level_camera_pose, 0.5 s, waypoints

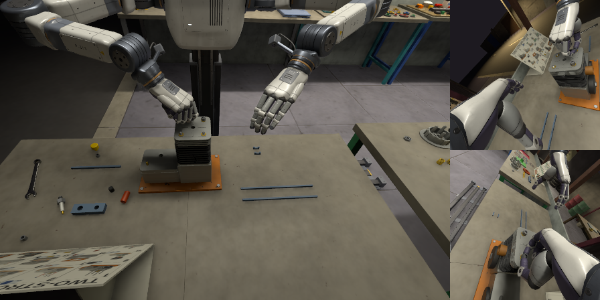R -108 409 502, 1 100 0, 97 -1 -26, 1, tips 18 34 106, 19 57 109, 6 44 66, -9 40 59, -21 40 53. L 133 353 460, -11 98 -13, 64 18 75, 96, tips 15 19 119, 21 -112 121, 4 -112 122, -12 -113 118, -28 -111 98. Base. Camera 626, 3 72 69, 100 -5 0
R473602376501600500597499474001t500500500i500500500m500500500r500500500l500500500 L533588365489598487564518575096t500500500i500500500m500500500r500500500l500500500 B500500500

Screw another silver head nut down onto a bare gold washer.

R473603376500600500576500435000t503522486i505478484m500502496r499501498l500501498
